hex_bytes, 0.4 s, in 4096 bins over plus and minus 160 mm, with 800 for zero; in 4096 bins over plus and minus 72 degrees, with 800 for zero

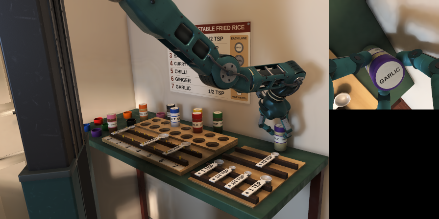R 386 400 993, 33 89 31, 92 -22 -34, 38, tips 0 -28 152, 23 13 152, -24 14 152. Base. Camera 479, -2 28 96, 100 7 0

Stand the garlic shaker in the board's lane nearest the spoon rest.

8BB65066C7BA7539B6D78800800800800800800800800800800800800
